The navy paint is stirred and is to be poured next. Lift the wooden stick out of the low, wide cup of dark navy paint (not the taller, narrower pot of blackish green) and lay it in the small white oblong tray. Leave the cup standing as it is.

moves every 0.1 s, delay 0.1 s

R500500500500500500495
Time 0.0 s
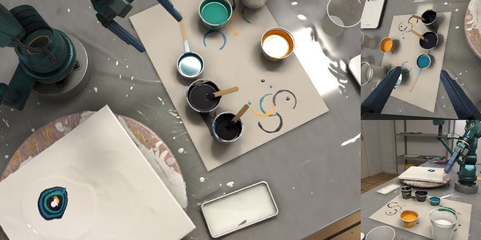C577 R492678333552584484423538450080

R504501498499498500500
R510502494498495499494
R520503488496491499500
R528505483493485498495
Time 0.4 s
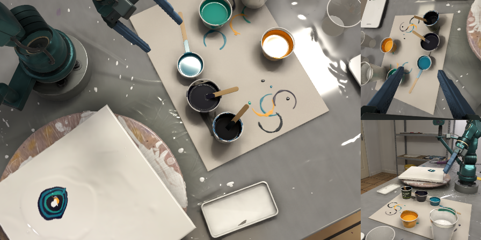C577 R494678331553583484425538446069

R532507480491481497500
R531508479490479497494
R527509479489479497500
R524510481489479498495
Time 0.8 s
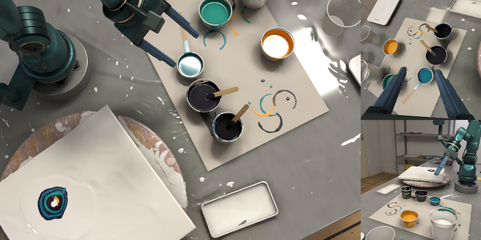C577 R504681325558581488439533428058

R522511482488479498500
R520511484488479498494
R518512485488479498500
R516513486489478498495
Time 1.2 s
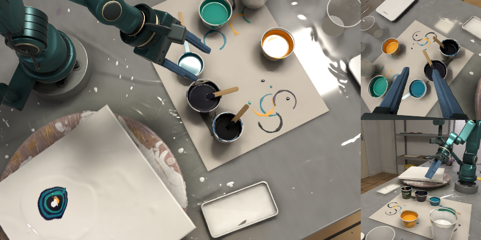C577 R512686318562578493463521410047

R516513487489479497500
R515514487489479497494
R514514488489479496500
R513515488489479496500
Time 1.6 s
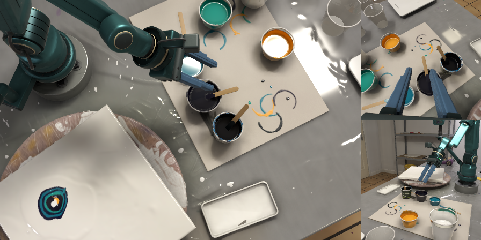C577 R517690314565576499485511402036

R512514489490481496500
R510512491492485497500
R506508494494490498500
R503504496
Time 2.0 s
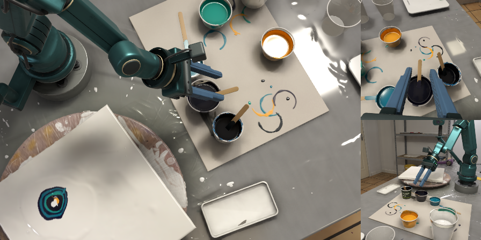C577 R521695311568573505508500400036

hold
hold
hold
R504504502
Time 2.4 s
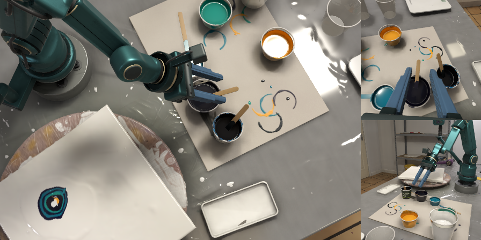C577 R521696310568573505509498400036

R508509504
R513517506501500500500
R516522506501500500497
R515521505
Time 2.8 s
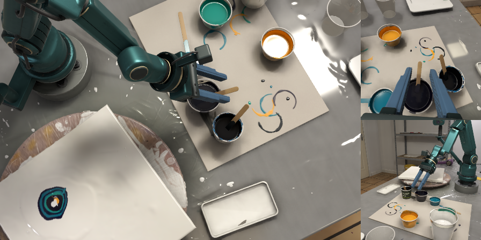C577 R524699312568573506509499400036

R512517503500500500497
R507510501
R503505500500500500497
R501501500
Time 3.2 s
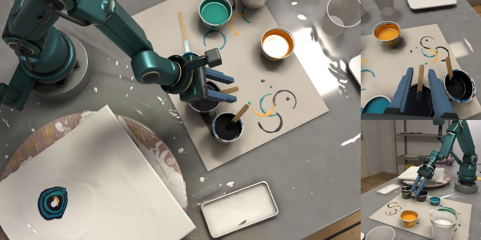C577 R528705313568573506509499400027

R500500500500500500497
R500500500
R500500500500500500497
hold
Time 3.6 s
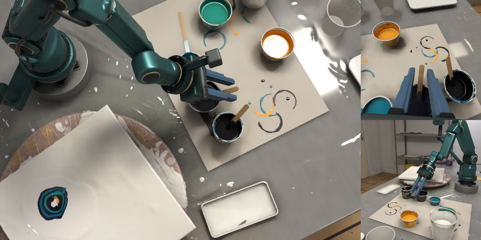C577 R528705313568573506509499400021

R500500500500500500497
hold
R500500500500500500497
hold
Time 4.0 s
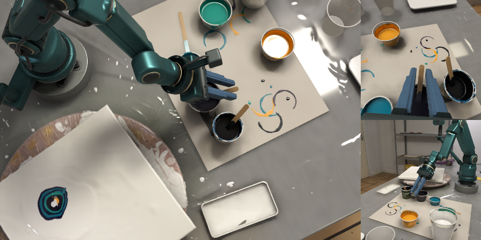C577 R528705313568573506509499400015

R500500500500500500497
hold
R500500500500500500497
hold
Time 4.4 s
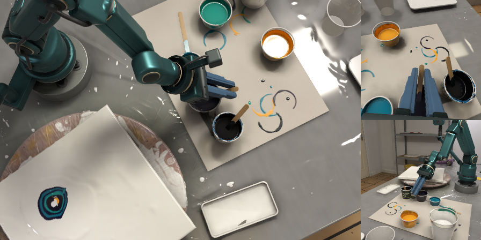C577 R528705313568573506509499400010

R500499500500500499497
R501495500
R502490500500500498500
R504480501499500497500
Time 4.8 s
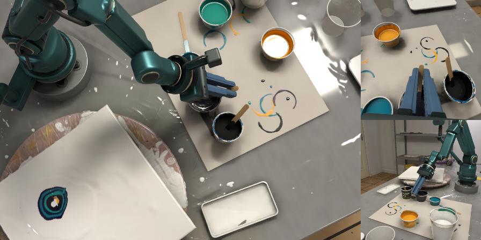C577 R528704313568573506509499400009

R505472501499501496500
R505466501499500495500
R506465501499500495500
R505471501499500496500
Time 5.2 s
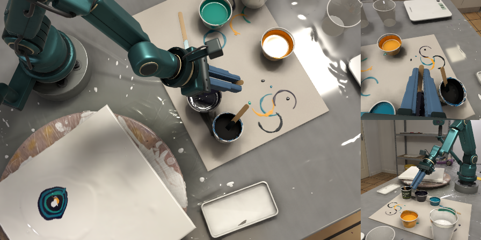C577 R530695313572569505509498400009

R504479501
R502489500500500498500
hold
R500499500
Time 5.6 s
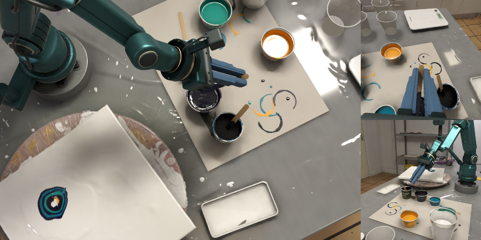C577 R531688313574567504509497400009

hold
hold
hold
hold
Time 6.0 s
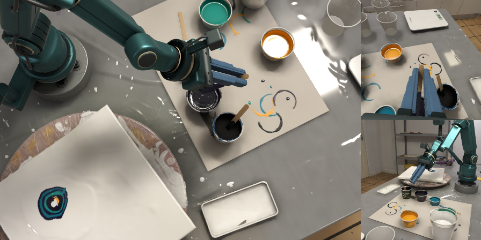C577 R531688313574567504509497400009

hold
hold
hold
hold
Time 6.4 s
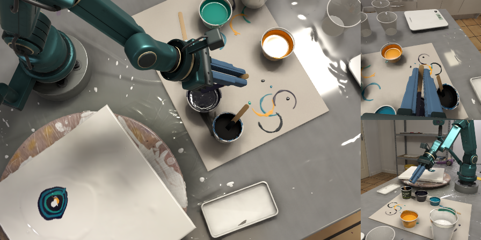C577 R531688313574567504509497400009

hold
hold
hold
hold
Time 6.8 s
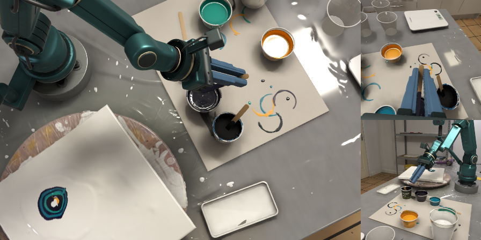C577 R531688313574567504509497400009

hold
hold
hold
hold
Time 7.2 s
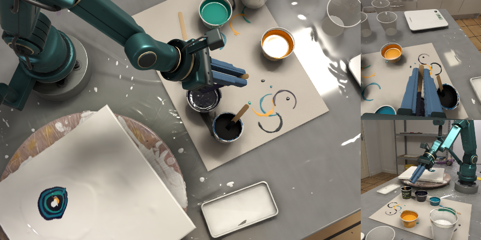C577 R531688313574567504509497400009

hold
hold
hold
hold
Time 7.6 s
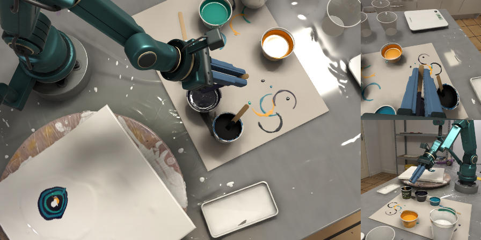C577 R531688313574567504509497400009

hold
hold
hold
hold
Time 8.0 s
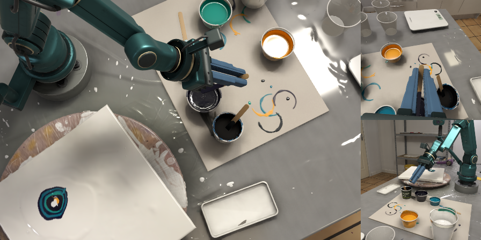C577 R531688313574567504509497400009

hold
hold
hold
hold
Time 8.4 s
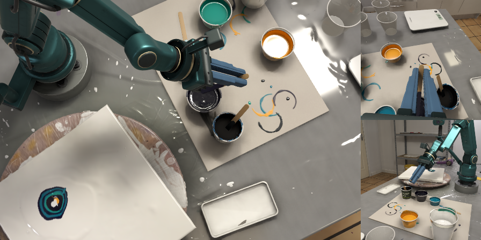C577 R531688313574567504509497400009

hold
hold
hold
hold
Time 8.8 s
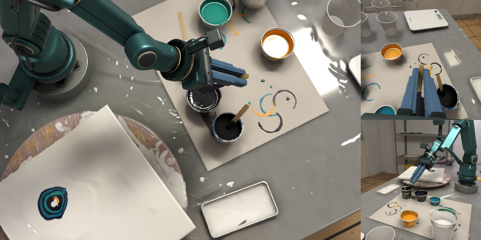C577 R531688313574567504509497400009

hold
hold
hold
hold
